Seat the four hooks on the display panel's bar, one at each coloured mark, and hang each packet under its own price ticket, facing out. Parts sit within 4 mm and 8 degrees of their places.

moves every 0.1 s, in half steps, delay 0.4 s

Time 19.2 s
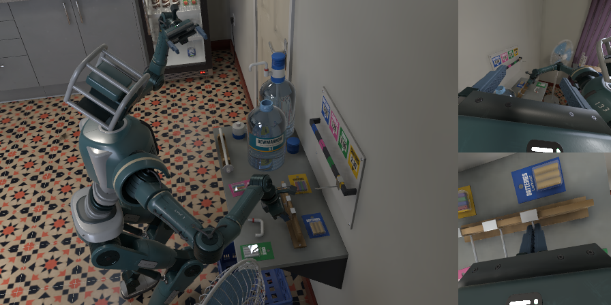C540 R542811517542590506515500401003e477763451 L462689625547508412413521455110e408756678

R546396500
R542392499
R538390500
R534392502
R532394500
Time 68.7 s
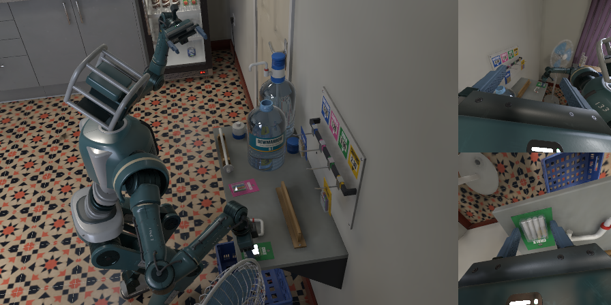C540 R508818485520598501487501599060e442777435 L462689625547508412413521455110e408756678

Re499494498
R500500500500500500497
hold
R500500500500500500497
hold
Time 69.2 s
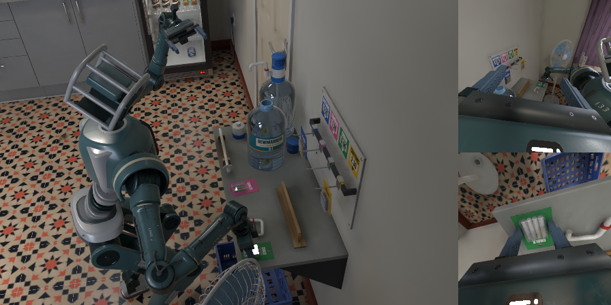C540 R508818485520598501487501599055e442777435 L462689625547508412413521455110e408756678

R500500500500500500497
hold
R500500500500500500497
hold
hold
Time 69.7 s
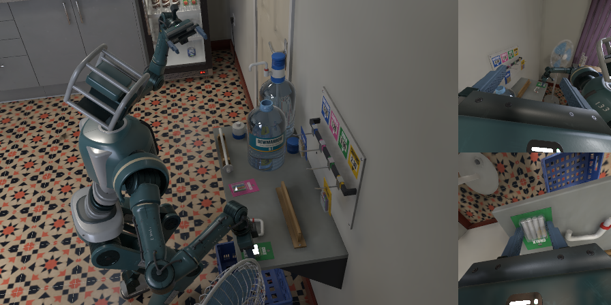C540 R508818485520598501487501599046e442776435 L462689625547508412413521455110e408756678

hold
R500476500
R503450501501500497500
R518436509503500489500
R535438516502500480500
R547448521503500472500
R554462525505500465500
R555470526505500463500
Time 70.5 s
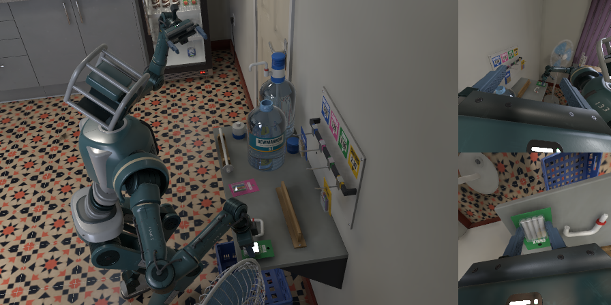C540 R508813485521598502487501599045e443776435 L462689625547508412413521455110e408756678

R553470527505500463500e506494500
R550470526505500463500
R548470524505500463500
R545468523504500461500
R543466524504500461500
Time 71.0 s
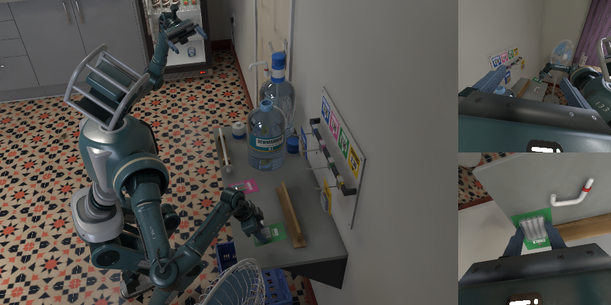C540 R518802490542590505487501599045e447774435 L462689625547508412413521455110e408756678

R540466525505498463500
R538466526505498463500
R535466524505500463500e508506506
R533466523505500463500e506508504
R530466522505500463500e507514508
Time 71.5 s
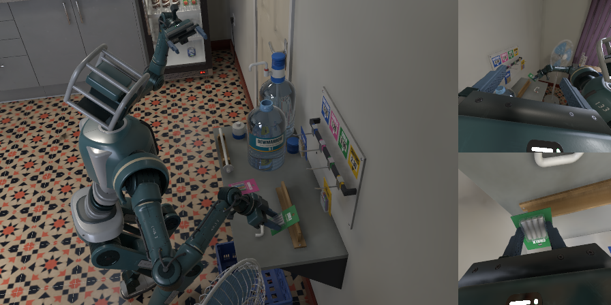C540 R531794497570571508488501599045e448774436 L462689625547508412413521455110e408756678

R528466520507500462500e504524511
R526466521507500462500
R524464522505500463500
R522464522505500463500
R518464522505500463500
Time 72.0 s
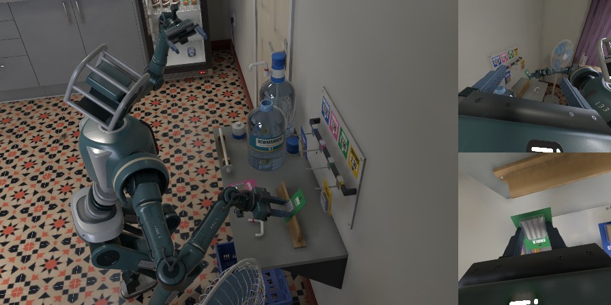C540 R541785504590543511487501599045e450777437 L462689625547508412413521455110e408756678

R514464518505500463500
R512464519503500463500
R511466520503500463500e494558546
R506468519503500465500e494554546
R502474514504500473500
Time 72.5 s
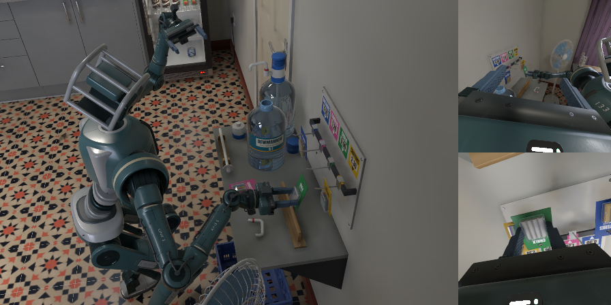C540 R547776509599509513487499599045e451789444 L462689625547508412413521455110e408756678

R502482508502500480500
R501490504
hold
hold
hold
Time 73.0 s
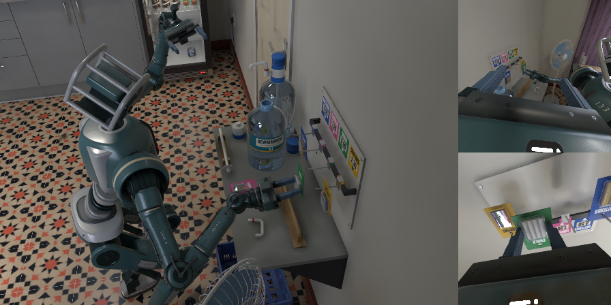C540 R550767514597477512487500599045e449804456 L462689625547508412413521455110e408756678

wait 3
R511500503500498500500
R520502504
R525502505
R524504503
R526506502
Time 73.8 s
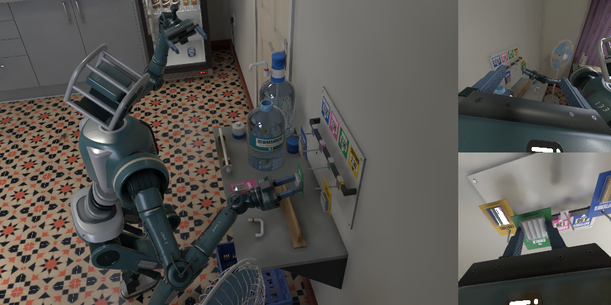C540 R550765515595471512487500599045e449806458 L462689625547508412413521455110e408756678

R527506504
R531506505
R535504505
R535502505
R531504505e519498515
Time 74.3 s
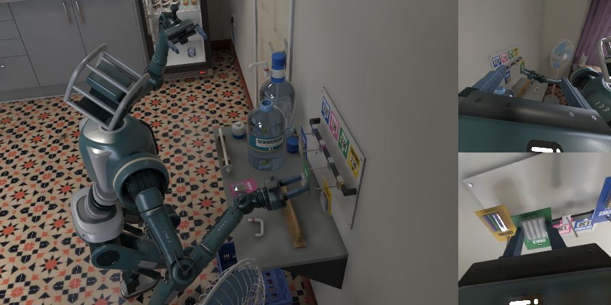C540 R556766515595471513487500599045e453806461 L462689625547508412413521455110e408756678

R520504502e513498508
R511502501e506500504
Re501500502
R500500500
hold
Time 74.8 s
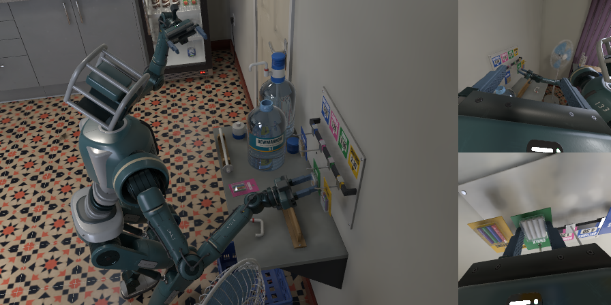C540 R564767517595471513487500599045e458807466 L462689625547508412413521455110e408756678

hold
hold
R500500500500500500510
hold
hold
hold
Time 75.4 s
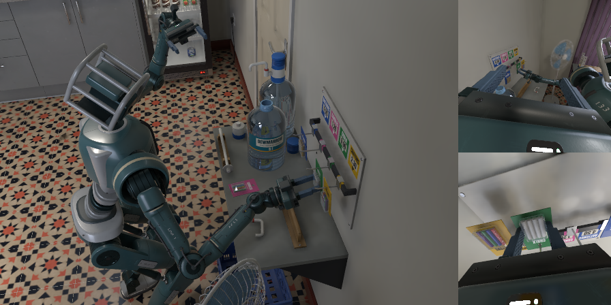C540 R566767517595471513487500599045e459806466 L462689625547508412413521455110e408756678

R487500498
R463500495
R443506493499500504500e463496464
R432518492498500513500e462482447
R444530497495500523500e476468445
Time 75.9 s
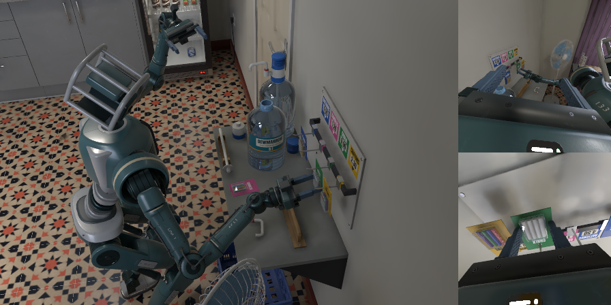C540 R566767517595471513487500599055e459806466 L462689625547508412413521455110e408756678

R470540505493500532500e502458455
R492546513493500536500
R495548516493498538500
R489548518491498539500
R481548521491498537500
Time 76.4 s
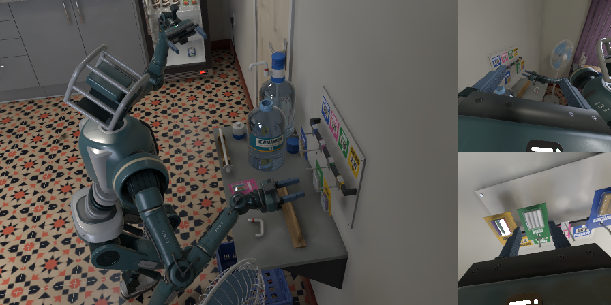C540 R552772516598483514486501599055e451803456 L462689625547508412413521455110e408756678

R476548524493498536500
R473546526493498538500
R467544529491498539503
R462542531491498537500
R457540535493498536500e529502524
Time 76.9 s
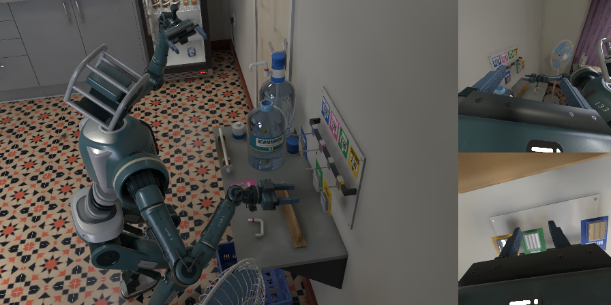C540 R549785521597518515484503599055e457794451 L462689625547508412413521455110e408756678

R453540536493498538500
R447536538493496538500
R442534542493496538500
R438530543493498536500
R435526546493498536500
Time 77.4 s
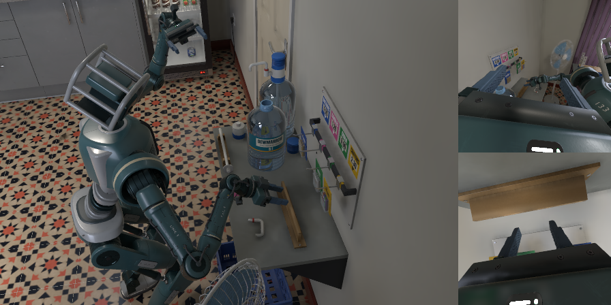C540 R539796529586550514482504598058e464793455 L462689625547508412413521455110e408756678

R432524549493496538500
R429520553493496538500e532514574
R424516556493496538500e541498567
R420510559493496538500e555464552
R420506559493496538503e565436540
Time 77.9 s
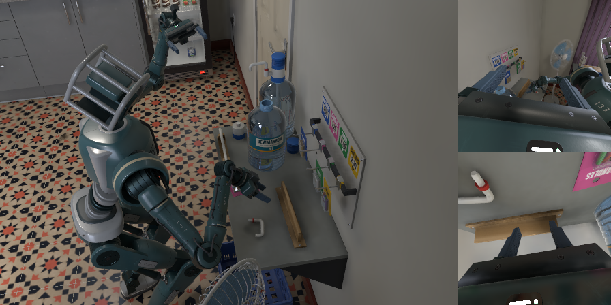C540 R525804539566574512478504598058e472798468 L462689625547508412413521455110e408756678

R422504557493498536500e564430540
R429502548495498531500e545448542
R445498539497498524500e529466539
R466498526499500515500e515482527
R485498513501500508500e506492513
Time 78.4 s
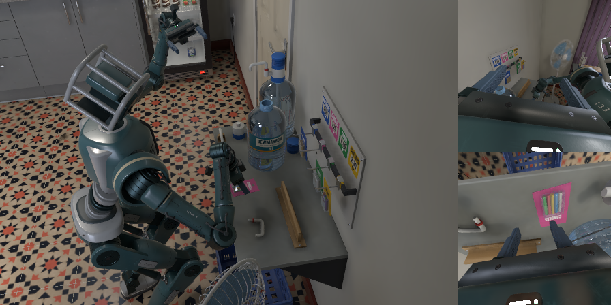C540 R502807555534594508473502596061e484793484 L462689625547508412413521455110e408756678

hold
hold
hold
hold
R509518503e501494491
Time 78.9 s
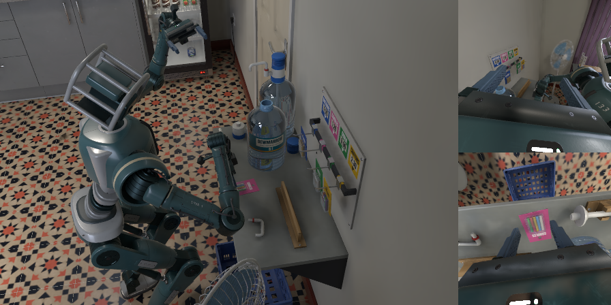C540 R492807562520598506472500596061e491785492 L462689625547508412413521455110e408756678

R519534506e503486484
R525544507e505482482
R525544507e503484484
R521536506e501494489
R516526503
R507516502
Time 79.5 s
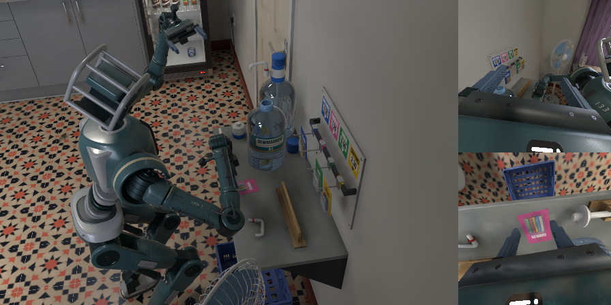C540 R494811563519598506472500596061e492783491 L462689625547508412413521455110e408756678

hold
hold
R500498500500500500497
hold
R500500500500500500497
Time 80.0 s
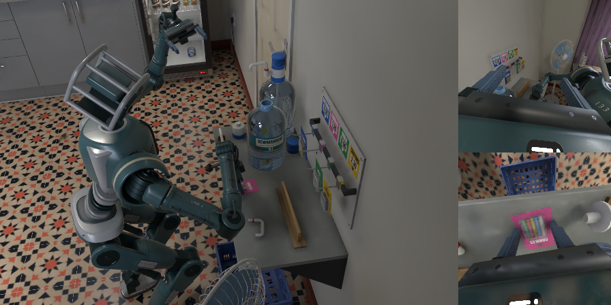C540 R499819564519598506472500596061e492782488 L462689625547508412413521455110e408756678

R500500500
R500500500500500500497
hold
R500500500500500500497
hold
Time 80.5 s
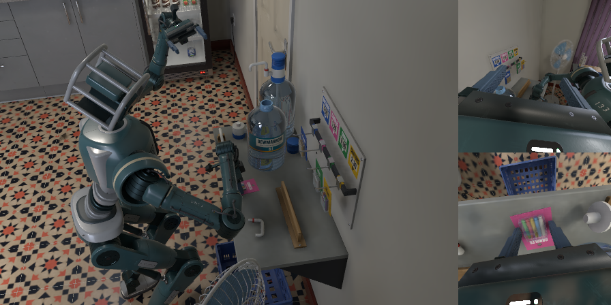C540 R499819564519598506472500596055e492782488 L462689625547508412413521455110e408756678

R500500500500500500497
hold
R500500500500500500497
hold
hold
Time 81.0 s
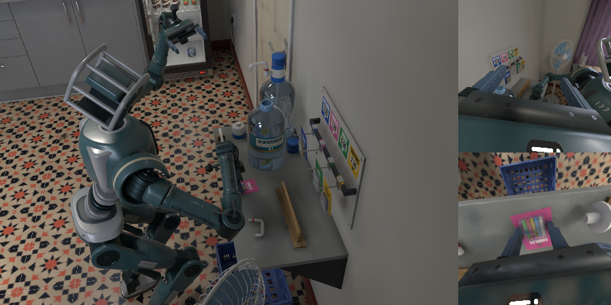C540 R499819564519598506472500596049e492782488 L462689625547508412413521455110e408756678

hold
R500472500e509482503
R504448499501500497500e519458500
R521448493502502487500e516456491
R542468486504504473500
R556488484505504465500
R562500482507504462500
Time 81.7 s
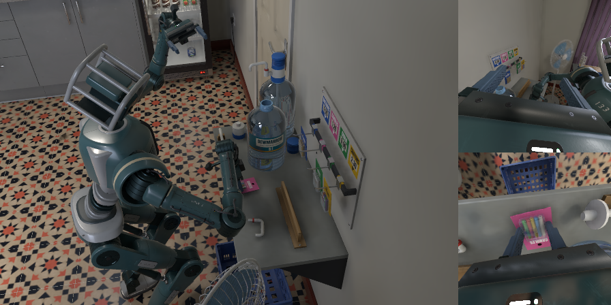C540 R499815564519598506472500596045e492781489 L462689625547508412413521455110e408756678

R559502481506502460500
R558496479506502460500
R556490480508504460500
R555484480509504461500
R550480480507504462500
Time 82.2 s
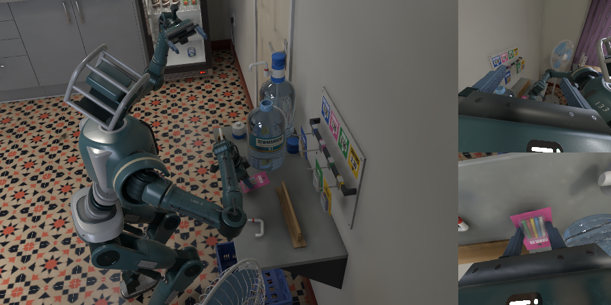C540 R511810561545589509475502597045e493775483 L462689625547508412413521455110e408756678

R550474480506504460500
R548470478508502460500
R546464479509502461500
R543458478509502461500
R539454477508502460500
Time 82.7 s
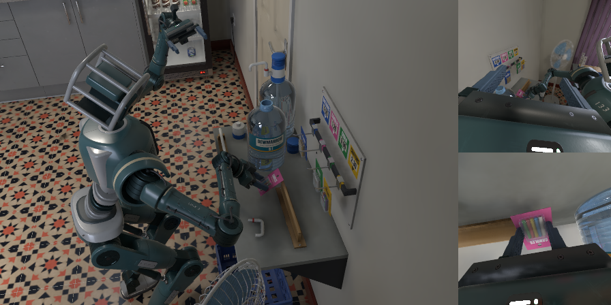C540 R525806555573567512480504598045e490775475 L462689625547508412413521455110e408756678

R534452476508502460500
R532446477508502460500
R532442475509502461500
R528438476509502461500
R526434475508502460500
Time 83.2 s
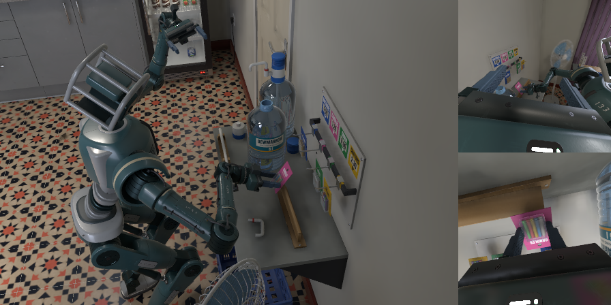C540 R537796550592535515483504598045e486774467 L462689625547508412413521455110e408756678

R521432474508502460500
R517432474509502461500e493486483
R513434475507502464500
R508444480505500471500
R504460486504500480500
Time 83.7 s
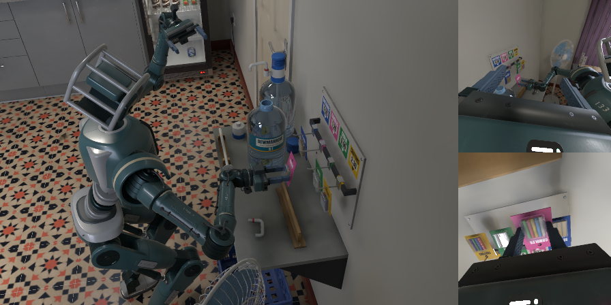C540 R545780543599499515485502599045e483773462 L462689625547508412413521455110e408756678

R502478493503500489500
hold
hold
hold
hold
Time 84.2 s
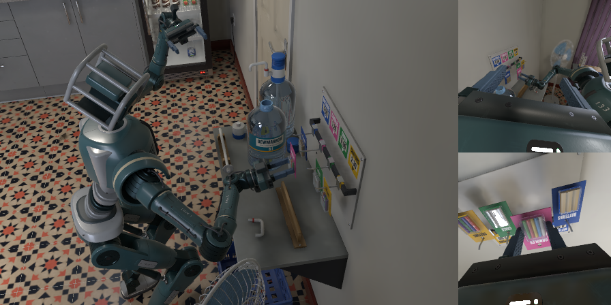C540 R547766538595473513486500599045e481770458 L462689625547508412413521455110e408756678

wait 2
R511500501
R521500501499500498500
R525502500
R524502503
R525504505
R527506504
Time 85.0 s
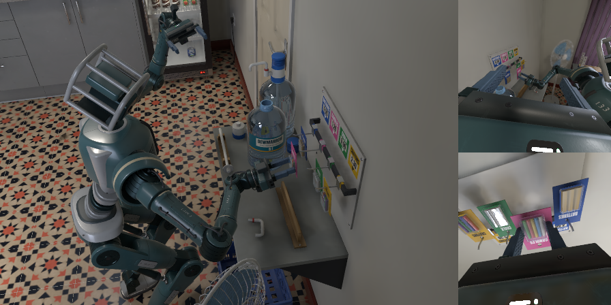C540 R549765538595472513486500599045e481770458 L462689625547508412413521455110e408756678

R533506504
R535504505
R535504505e511498513
R530504503
R520502502
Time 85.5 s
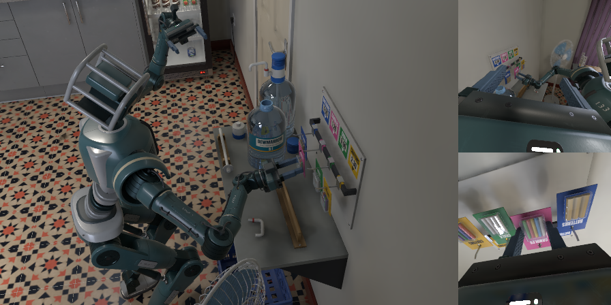C540 R556767539595472513486500599045e483771460 L462689625547508412413521455110e408756678

R509502501
R503502501
hold
hold
hold
